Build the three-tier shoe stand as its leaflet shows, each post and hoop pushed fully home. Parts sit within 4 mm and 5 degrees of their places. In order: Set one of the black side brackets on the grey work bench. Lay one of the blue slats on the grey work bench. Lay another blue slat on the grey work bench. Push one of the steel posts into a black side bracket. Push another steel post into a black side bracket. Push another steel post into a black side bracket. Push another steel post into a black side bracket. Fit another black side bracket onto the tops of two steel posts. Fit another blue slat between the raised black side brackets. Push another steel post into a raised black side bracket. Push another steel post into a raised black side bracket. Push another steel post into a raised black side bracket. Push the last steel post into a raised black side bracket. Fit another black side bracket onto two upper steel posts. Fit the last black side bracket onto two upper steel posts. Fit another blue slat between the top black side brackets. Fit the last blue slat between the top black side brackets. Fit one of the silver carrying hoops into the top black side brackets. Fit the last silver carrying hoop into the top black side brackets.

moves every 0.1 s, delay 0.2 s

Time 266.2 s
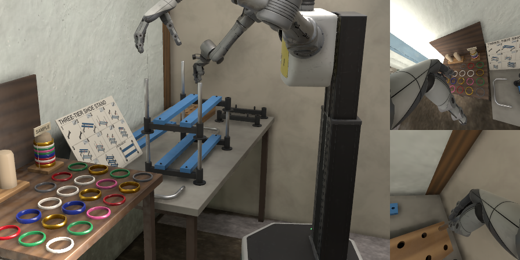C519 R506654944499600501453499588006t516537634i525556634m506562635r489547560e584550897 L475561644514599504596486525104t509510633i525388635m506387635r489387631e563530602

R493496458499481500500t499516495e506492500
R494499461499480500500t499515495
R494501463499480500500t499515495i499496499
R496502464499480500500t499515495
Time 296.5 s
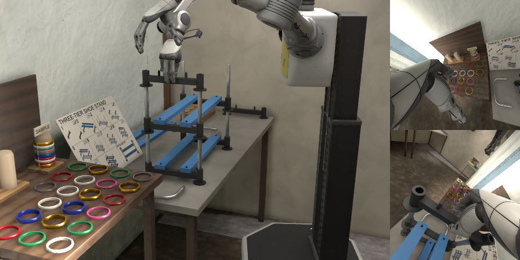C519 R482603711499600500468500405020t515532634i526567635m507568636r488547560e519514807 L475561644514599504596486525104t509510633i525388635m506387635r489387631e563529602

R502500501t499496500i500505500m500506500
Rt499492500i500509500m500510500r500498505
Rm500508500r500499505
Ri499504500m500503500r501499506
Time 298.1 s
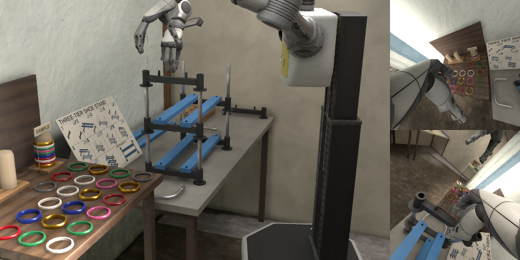C519 R485591722498600500475499403039t514523634i525578636m507578636r489543571e523509817 L475561644514599504596486525104t509510633i525388635m506387635r489387631e563529602

R515511554500486499500
R516513553500485499500
R516514552501485499500
R515515553501484499500
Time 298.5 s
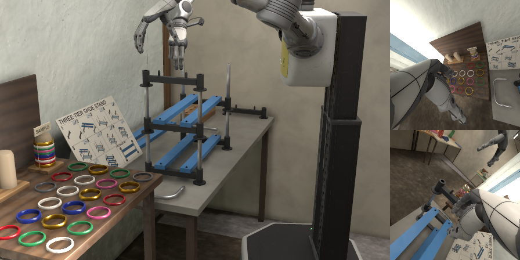C519 R491596744498600499496499400039t514523634i525578636m507579636r489543571e526517840 L475561644514599504596486525104t509510633i525388635m506387635r489387631e563529602

R515515553501483499500
R515516553500482499500
R515517552500481499500
R516517551501481499500
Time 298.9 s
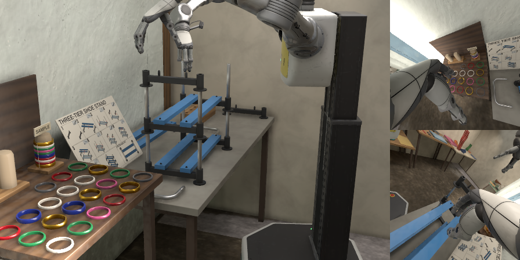C519 R496602763498600499517499401039t514523634i525578636m507579636r489543571e532528858 L475561644514599504596486525104t509510633i525388635m506387635r489387631e563529602

R516516550501481499500
R516516548501480499500
R516516547501480499500
R517516546501481499500
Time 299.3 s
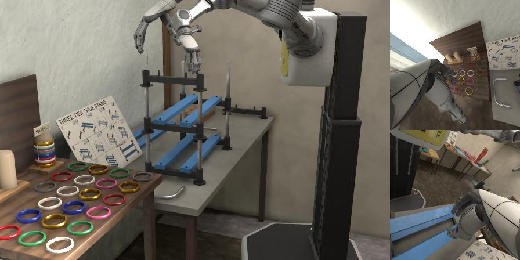C519 R503609787498600498547499412039t514523634i525578636m507579636r489543571e540536870 L475561644514599504596486525104t509510633i525388635m506387635r489387631e563529602

R517516545501481500500
R517516544501480500500
R517515543502480499500
R517515543502481499500
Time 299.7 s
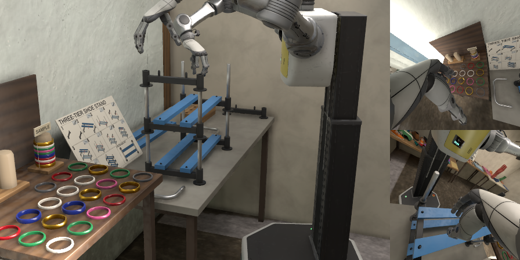C519 R509615803498600498568500426039t514523634i525578636m507579636r489543571e547540877 L475561644514599504596486525104t509510633i525388635m506387635r489387631e563529602

R517516542501481499500
R517516542501481500500e510501507
R518516541501481500500
R518515540501480499500
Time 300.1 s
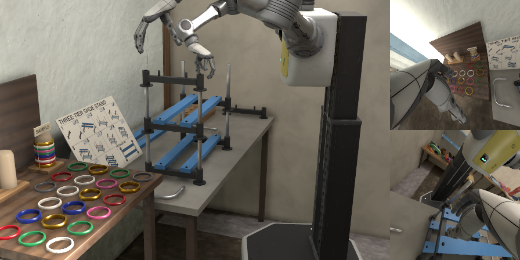C519 R515622821499600498585500448039t514523634i525578636m507579636r489543571e553541882 L475561644514599504596486525104t509510633i525388635m506387635r489387631e563530602

R518515538502481499500
R511509524502489500500
R504503508501496500500
hold
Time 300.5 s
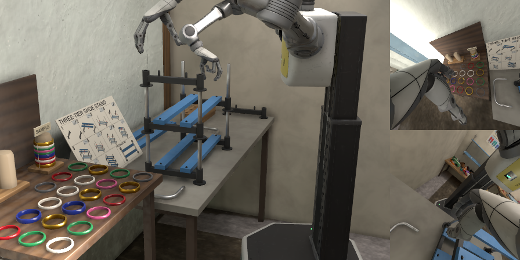C519 R522628836499600499595501470039t514523634i525578636m507579636r489543571e558542885 L475561644514599504596486525104t509510633i525388635m506387635r489387631e563530602

R501500500
R503501503501499500500
R509507517500492500500
R515513532500485500500
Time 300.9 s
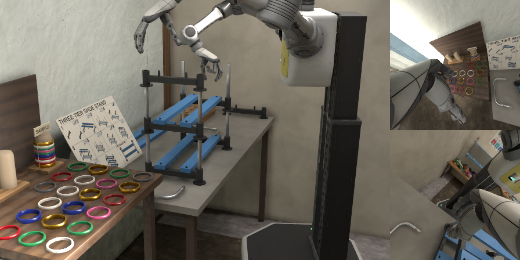C519 R522628837499600499596500473040t514523634i525578636m507579636r489543571e558542885 L475561644514599504596486525104t509510633i525388635m506387635r489387631e563530602

R519515539500482500500
R520515540501481500500
R520516539501480500500
R520516539501480500500e514498506
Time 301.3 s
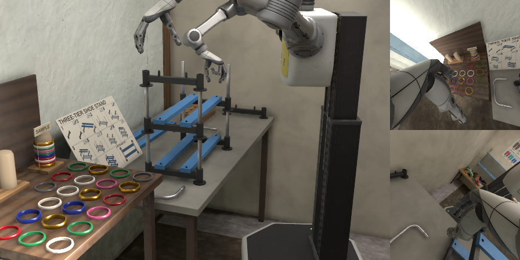C519 R528634851499600499600500495039t514523634i525578636m507579636r489543571e564543889 L475561644514599504596486525104t509510633i525388635m506387635r489387631e563530602

R520516540501481500500
R521516541501481500500
R522517541501481500500
R523518541501480500500
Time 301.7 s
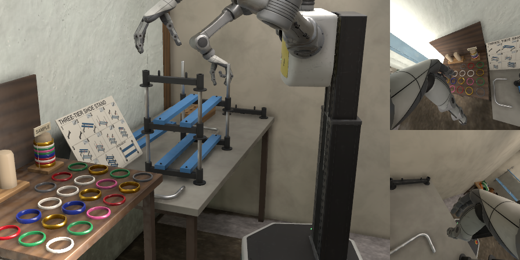C519 R538642870500600499596501527039t514523634i525578636m507579636r489543571e572542892 L475561644514599504596486525104t509510633i525388635m506387635r489387631e563530602

R523518542501480500500
R524518543501481500500
R524519543501481500500
R524519544501481501500
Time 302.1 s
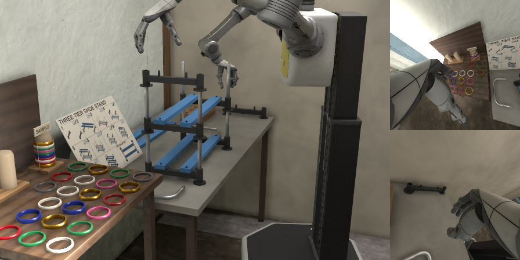C519 R547651889500600499585500553039t514523634i525578636m507579636r489543571e582543895 L475561644514599504596486525104t509510633i525388635m506387635r489387631e563530602

R524520545501481501500e518497503
R525521545501482500500
R524521544501482500500
R525521544501483501500
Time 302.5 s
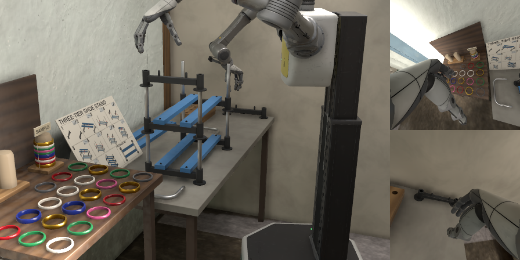C519 R556659905501600499570500572040t514523634i525578636m507579636r489543571e590542897 L475561644514599504596486525104t509510633i525388635m506387635r489387631e563530602

R525522544501484501500
R524523544501485501500
R523524542501486501500
R522524540501488501500
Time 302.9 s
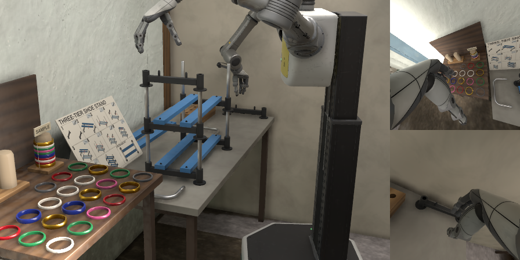C519 R566669924501600499551500586040t514523634i525578636m507579636r489543571e595544898 L475561644514599504596486525104t509510633i525388635m506387635r489387631e563530602

R519523534501490501500
R515522527501492501500
R510519518501494500500
R506515510501496500500
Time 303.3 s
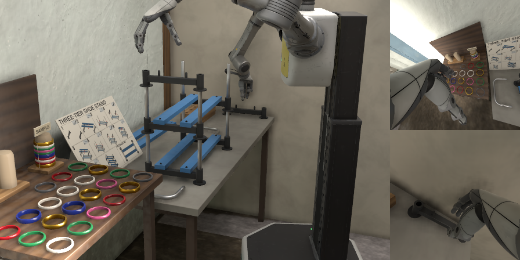C519 R573679939500600500537500593040t514523634i525578636m507579636r489543571e594550899 L475561644514599504596486525104t509510633i525388635m506387635r489387631e563530602

R505509506
R505506505499499501500m500507500
R504504505m500508500
Rm500510501
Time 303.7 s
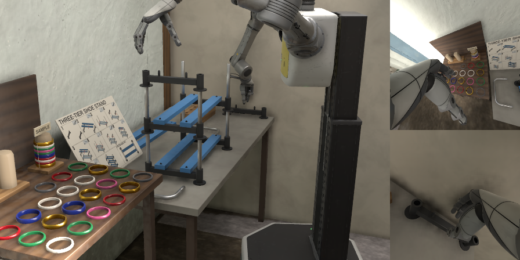C519 R574683941501600501533499594036t514523634i525578636m507572635r489543571e591554898 L475561643514599504596485525104t509510633i525388635m506387635r489387631e563530602

R504502505m500512501
Rm500513501
R505503505m500514501
R507512507m500516501
R508522508496500501500m501516501
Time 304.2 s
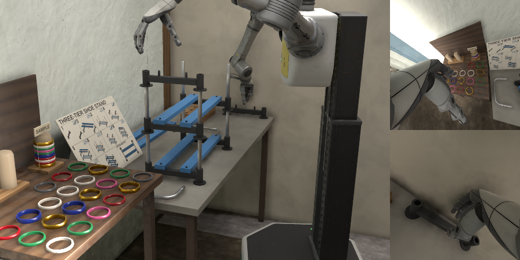C519 R574683941501600502533498594036t514523634i525578636m506572634r489543571e591554899 L475561643514599504596486525104t509510633i525388635m506387635r489387631e563530602

R508529509m501517501
R508530509m501518501
R508526509m500520501
R509521509t500502500i500498500m500507502
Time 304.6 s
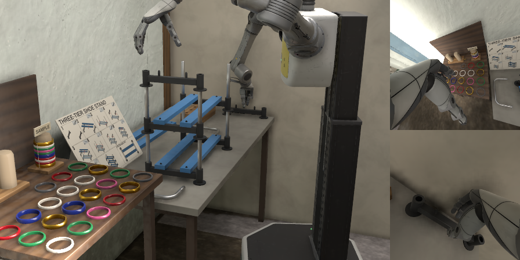C519 R574691941501600502534498594037t514523634i525578636m507573634r489543571e585562898 L475561643514599504596485525104t509510633i525388635m506387635r489387631e563529602

R509513508t501506500i500495500m500498501
Ri500495500m500496500
Rt501505500i500495500m500501500
R506502504496500502500t500499500i500495500
